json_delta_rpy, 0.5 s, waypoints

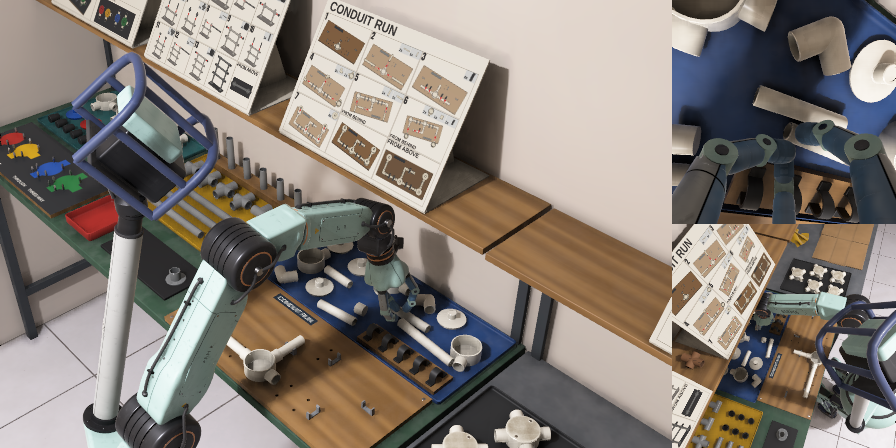R 539 159 47, 23 -8 -97, 28 -95 15, 11, tips 0 2 136, 17 10 146, -17 10 147. Base. Camera -88 -1115 1294, 29 76 -58, 93 -36 0

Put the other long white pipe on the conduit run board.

{"arm": {"position": {"x": 14.2, "y": -44.5, "z": 7.1}, "rotation": {"roll": 12.2, "pitch": 1.4, "yaw": -33.0}, "grip": 0.25, "thumb": {"thumb_x": 0.0, "thumb_y": -26.9, "thumb_z": 10.4}, "index": {"index_x": 6.1, "index_y": 3.3, "index_z": 0.1}, "middle": {"middle_x": -6.1, "middle_y": 3.3, "middle_z": 0.1}}, "base": {"forward": -0.1, "left": 0.2, "turn_left": 0.0}}
